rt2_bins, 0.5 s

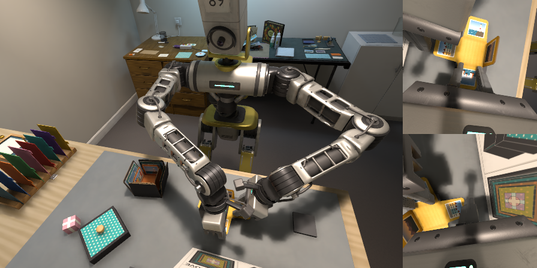R 559 76 42, 21 18 -96, 98 -1 21, 0. L 464 110 33, 0 -50 -87, -100 1 -1, 30. Base. Camera 771 114 634, -70 -24 -68, -26 96 -7

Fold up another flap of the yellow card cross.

0 121 129 120 127 121 128 255 128 128 128 128 128 128 185 128 128 128
